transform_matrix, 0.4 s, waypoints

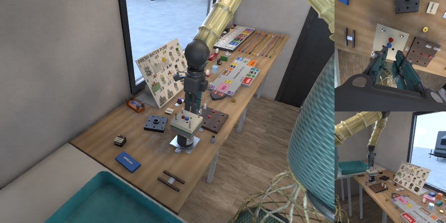R 554 80 221, 0 0 -100, 10 -99 0, 23. Base. Camera 193 676 744, 50 -60 -63, -77 -64 0
matrix: 0.995 0.101 -0.003 0.554 0.101 -0.995 -0.004 0.080 -0.003 0.004 -1.000 0.221; gripper: 0.023
base: 0.000 0.000 0.000

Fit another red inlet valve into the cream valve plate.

matrix: 0.974 0.228 -0.002 0.553 0.228 -0.974 -0.003 -0.013 -0.002 0.002 -1.000 0.207
